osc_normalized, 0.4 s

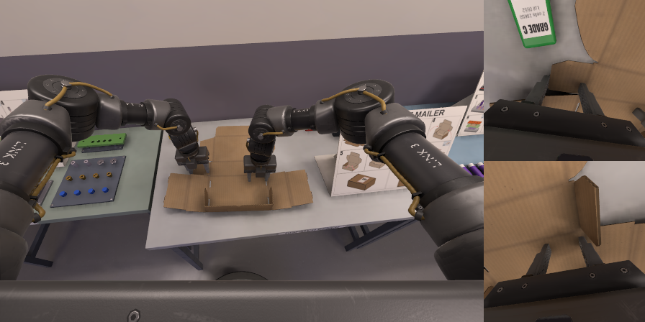R 521 -63 15, 1 0 -100, 2 -100 0, 55. L 557 170 15, 1 -8 -100, 3 -100 8, 57. Base. Head 0 54. Camera 119 0 689, 58 0 -81, 0 -100 0

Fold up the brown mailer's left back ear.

[0.000, 0.000, 0.000, 0.000, 0.000, 0.000, 0.01, 0.003, 0.009, 0.105, -0.239, -0.002, 0.000, 0.00, 0.000, 0.000, 0.000, 0.000, 0.000]
